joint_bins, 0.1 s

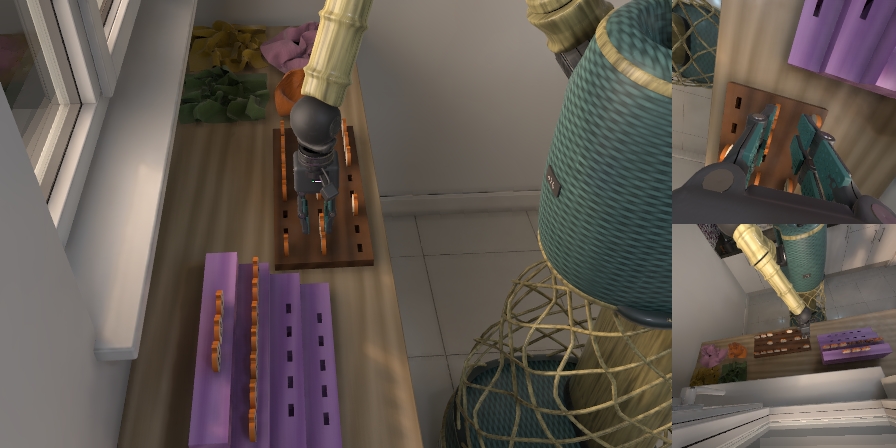R joints 141 8 22 121 -43 -30 143, 609 -88 119, 0 0 -100, 100 -3 0, 30. Torso joints 665. Camera 669 877 1026, -7 -72 -69, -100 9 1

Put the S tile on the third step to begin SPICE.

127 127 126 130 127 132 129 69 128
